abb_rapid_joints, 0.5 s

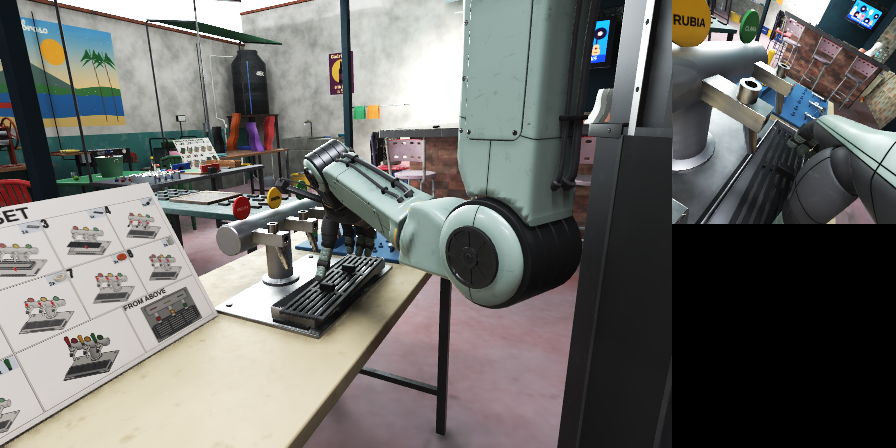R joints 56 -7 112 -27 -77 60, 265 -410 858, 15 -9 -99, -39 -92 2, 115, tips 19 -24 142, 27 135 144, 5 136 144, -16 136 140. Torso joints 720. Base. Camera 208 376 1149, 7 -96 -25, -100 -6 -4
MoveAbsJ [55.9,-7.2,112.3,-27.5,-76.6,60.0], vmax, fine, tool0;
g_MoveTo 115.2;
Set_thumb [19.0,-23.9,142.0];
Set_index [27.2,134.7,143.7];
Set_middle [5.2,135.7,144.2];
Set_ring [-16.2,136.2,139.7];
Set_torso [719.5];
Set_base [0.0,0.0,0.0];

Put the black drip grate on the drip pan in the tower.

MoveAbsJ [54.6,-7.5,112.2,-28.2,-77.7,58.8], vmax, fine, tool0;
Set_thumb [19.1,-24.4,141.1];
Set_index [27.1,135.3,143.5];
Set_middle [5.3,136.3,143.9];
Set_ring [-16.1,137.5,139.2];
